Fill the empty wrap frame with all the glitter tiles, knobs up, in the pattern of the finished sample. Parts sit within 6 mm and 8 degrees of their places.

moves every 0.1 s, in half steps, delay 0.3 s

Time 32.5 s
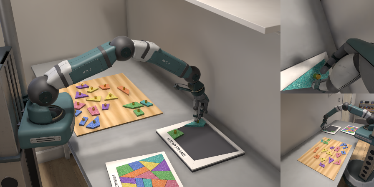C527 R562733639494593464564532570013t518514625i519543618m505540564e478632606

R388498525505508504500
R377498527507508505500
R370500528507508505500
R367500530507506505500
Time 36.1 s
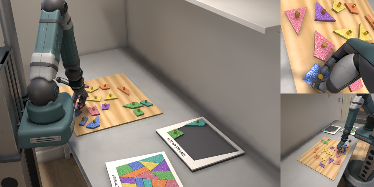C527 R413737673473594478545532583012t518514625i519543618m505540564e413595630

hold
Rt500506500
Rt501506500i500499499
Rt501506500
Rt502505500
Ri501497498
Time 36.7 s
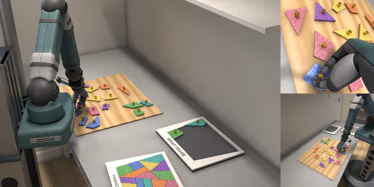C527 R413737673473594479545532583007t518519625i519543617m505540564e413595630

hold
Ri501496497
Ri500495497
hold
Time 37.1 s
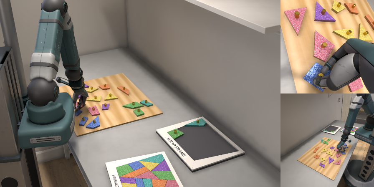C527 R413736673473594479545532583006t520521625i519543617m505540564e413595630

hold
R506488496
R515472493500502500500
R540454483499506497500
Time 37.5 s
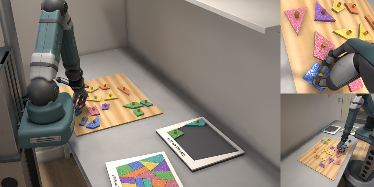C527 R413737673473594478545532583005t520520626i521541616m505540564e413595630

R567444474499510497500
R596456465498514495500
R614478457498516495500
R624492454496518494500
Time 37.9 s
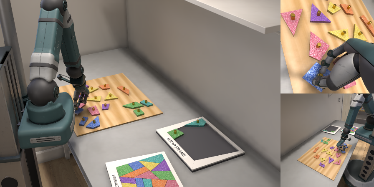C527 R417731672473594479547532582005t520520626i522541616m505540564e414591625

R627498451496518494500
R630500450496518492500
R630500448496516492500
R630500448496516494500
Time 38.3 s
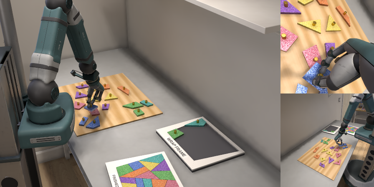C527 R438725664474595480557531576005t520520626i522541616m505540564e422587616

R630500450496514494500
R630500450496512494500
R630500450494510493500
R628502449493508495500
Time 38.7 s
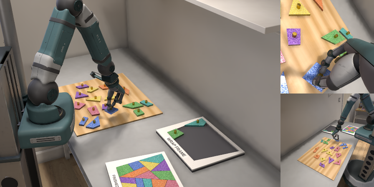C527 R463725655476595481568531567005t520520626i522541616m505540564e433588611

R628502449493506495500
R628500449495506496500
R625500450495504496500
R624500452493502495500
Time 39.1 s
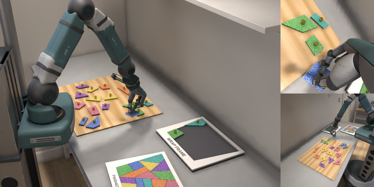C527 R489725645477595479573531560005t520520626i522541616m505540564e444592607

R624502452493500495500
R624502452493498495500
R617504454495498496500
R602514461495496496500
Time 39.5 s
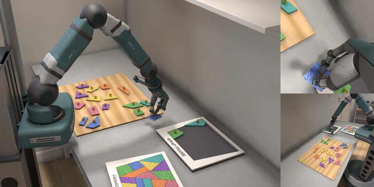C527 R515725636479595476576532557005t520520626i522541616m505540564e456598603

R582526469
R553528479497498497500
R528524489
R510514495
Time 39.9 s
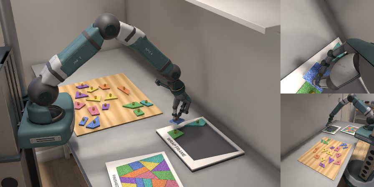C527 R539726627481594472576533556005t520520626i522541616m505540564e467609599

hold
hold
hold
R502504501500498500500t501504500i500500499
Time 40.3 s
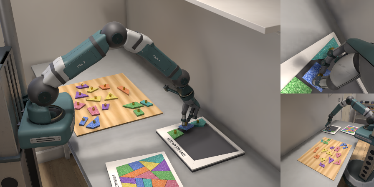C527 R547731624482594470576533557005t520520626i522541616m505540564e472615599

R502510501
R502514501
R500514500i499498499
R501512498t501503499
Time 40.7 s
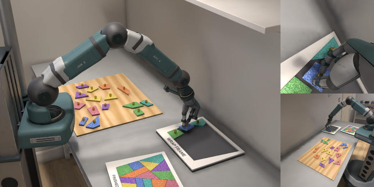C527 R547732624482594470575532557006t520520626i522542616m505540564e473615599

R503510497
R504508495
R502508494
R496502499
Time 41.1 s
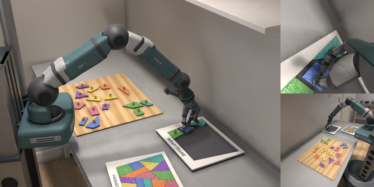C527 R547734624482594470575532557006t521521626i522542616m505540564e474617599

R490498505
R486496508
R489498507
R492500505
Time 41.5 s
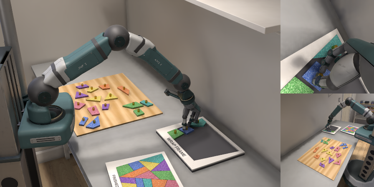C527 R547735623482594470575532557006t521520625i522542616m505540564e474618599

R494502504
R497502503500502500500
R499502502
hold
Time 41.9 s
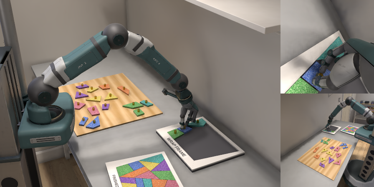C527 R545735625482594470575532557006t521520625i522542616m505540564e473617600

hold
hold
R500500500500500500500t498496500i500500501
hold
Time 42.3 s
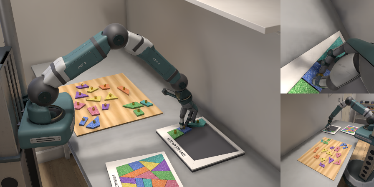C527 R545736625482594471576532557006t521520625i522541616m505540564e473617600

Rt497496500
R500500500t498496500
Rt499496500i500501500
Rt500497500
Ri500501501
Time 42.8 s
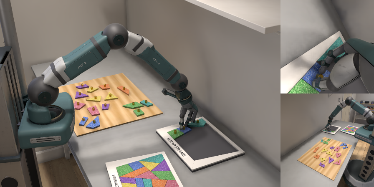C527 R545736625482594471576532557010t518516625i522542617m505540564e473617600

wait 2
R502500501t500501500
R504498501
R501490503
R499478504
R492468510500498500500
